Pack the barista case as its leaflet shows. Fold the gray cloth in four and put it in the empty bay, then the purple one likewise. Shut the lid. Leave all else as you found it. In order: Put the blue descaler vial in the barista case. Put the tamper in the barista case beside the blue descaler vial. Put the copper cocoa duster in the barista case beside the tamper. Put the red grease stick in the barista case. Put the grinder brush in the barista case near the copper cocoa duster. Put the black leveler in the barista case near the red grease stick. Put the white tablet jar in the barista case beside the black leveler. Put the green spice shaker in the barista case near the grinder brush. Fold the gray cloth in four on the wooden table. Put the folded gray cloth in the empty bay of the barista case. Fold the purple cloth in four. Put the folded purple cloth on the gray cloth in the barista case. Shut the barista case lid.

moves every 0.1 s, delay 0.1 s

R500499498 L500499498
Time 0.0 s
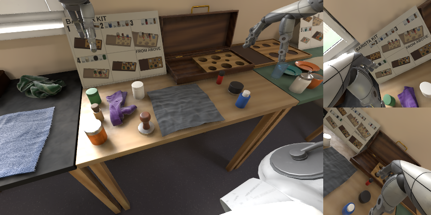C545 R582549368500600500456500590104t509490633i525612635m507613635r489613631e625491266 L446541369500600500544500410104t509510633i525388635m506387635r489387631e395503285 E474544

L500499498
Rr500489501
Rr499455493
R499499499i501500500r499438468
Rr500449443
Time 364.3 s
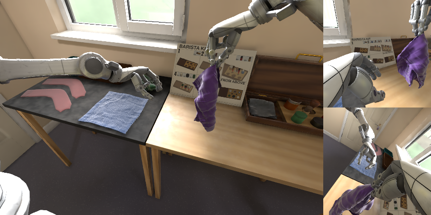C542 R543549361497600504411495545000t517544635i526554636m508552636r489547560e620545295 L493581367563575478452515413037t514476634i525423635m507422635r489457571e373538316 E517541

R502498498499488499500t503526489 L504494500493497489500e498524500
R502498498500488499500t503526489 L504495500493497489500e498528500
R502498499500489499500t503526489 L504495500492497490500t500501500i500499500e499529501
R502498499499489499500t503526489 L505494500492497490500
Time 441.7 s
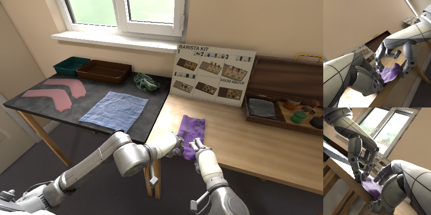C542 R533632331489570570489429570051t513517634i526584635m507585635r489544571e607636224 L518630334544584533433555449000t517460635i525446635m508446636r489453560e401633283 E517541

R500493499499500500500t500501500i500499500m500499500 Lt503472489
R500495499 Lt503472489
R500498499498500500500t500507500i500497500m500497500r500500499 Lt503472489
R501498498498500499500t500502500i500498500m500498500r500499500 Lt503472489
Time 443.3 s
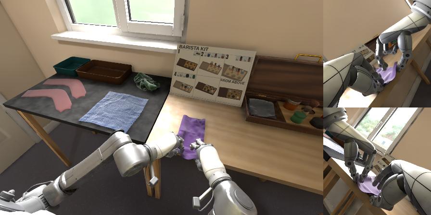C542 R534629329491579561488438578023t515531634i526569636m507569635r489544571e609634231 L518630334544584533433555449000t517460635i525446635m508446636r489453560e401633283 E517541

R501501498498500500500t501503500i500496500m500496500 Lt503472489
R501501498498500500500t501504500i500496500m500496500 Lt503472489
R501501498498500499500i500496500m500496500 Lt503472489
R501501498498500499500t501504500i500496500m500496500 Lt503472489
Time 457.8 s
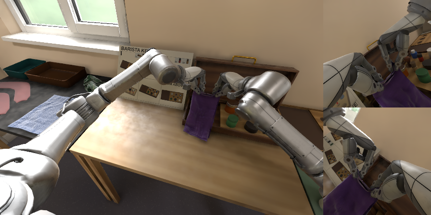C542 R560592380486591539488460591000t517543635i526556636m503551635r489546560e618600277 L542591385538591518431541440000t517460635i525446636m508446636r489453560e427588341 E517541

R503501510502500500500t503526489 L502500510501500499500t503472489e501490504
R503500509t503526489 L502500510t503472489
R503500509t503526489 L502500509501500500500t503472489
R503500510t503526489 L503500509501500500500t503472489
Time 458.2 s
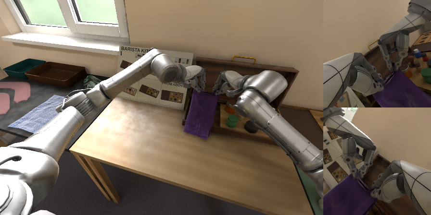C542 R561593385486591540488458590000t517543635i526556636m503551635r489546560e617600279 L544592390539590519431542440000t517460635i525446636m508446636r489453560e427584343 E517541

R503500510501500499500t503526489 L503500509t503472489e504492504
R503500509t503526489 L503499510501500500500t503472489e502490504
R503500509t503526489 L502499510t503472489e503490504
R503499509501500500500t503526489 L503500509501500499500t503472489e504490504
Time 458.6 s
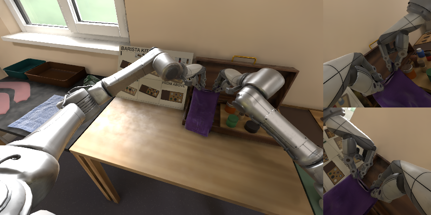C542 R563593389487590541488458590000t517543635i526556636m503551635r489546560e616599281 L545593395539590520431542441000t517460635i525446636m508446636r489453560e428581344 E517541

R503499509t503526489 L503500509t503472489e504490504
R503499508t503526489 L502499508501500500500t503472489e504492503
R502500507501500500500t503526489 L502498506t503472489e504492503
R501499503t503526489 L501499503t503472489e502495502
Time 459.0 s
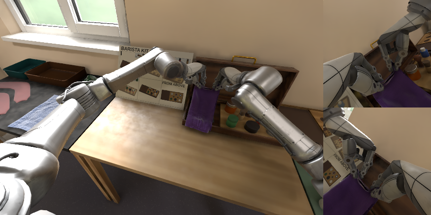C542 R564593394487590541488457590000t517543635i526556636m503551635r489546560e615598282 L547593399539590521432543441000t517460635i525446635m508446636r489453560e429577346 E517541

Rt503526489 Lt503472489
Rt503526489 Lt503472489
R500499499t503526489 Lt503472489
Rt503526489 Lt503472489
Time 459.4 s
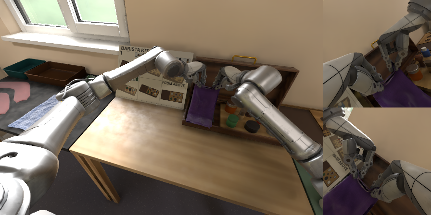C542 R564593395487590542488457589000t517543635i526556636m503551635r489546560e615597283 L547593400539590521432544441000t517460635i525446635m508446636r489453560e429575346 E517541

Rt503526489 Lt503472489
Rt503526489 Lt503472489
Rt503526489 Lt503472489
Rt503526489 Lt503472489
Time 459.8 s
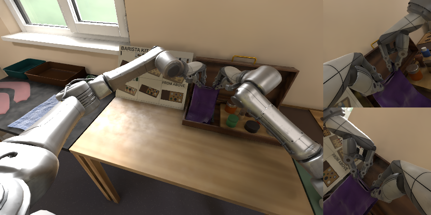C542 R564593395487590542488457589000t517543635i526556636m503551635r489546560e615597283 L547593400539590521432543441000t517460635i525446635m508446636r489453560e430575346 E517541

Rt503526489 Lt503472489
Rt503526489 Lt503472489
R500499500t503526489 L499499500t503472489
R500498501t503526489 L499498501t503472489
R500497503t503526489 L500497503t503472489
R501496505t503526489 L500497505t503472489
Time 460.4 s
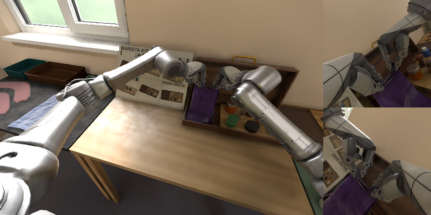C542 R564593395487590542488457589000t517543635i526556636m503551635r489546560e615597283 L547593401539590521432543441000t517460635i525446635m508446636r489453560e430575346 E517541

R501496506t503526489 L500497505t503472489
R500496505t503526489 L500497505t503472489
R500497504t503526489 L500496505t503472489
R501497504t503526489 L500497504t503472489
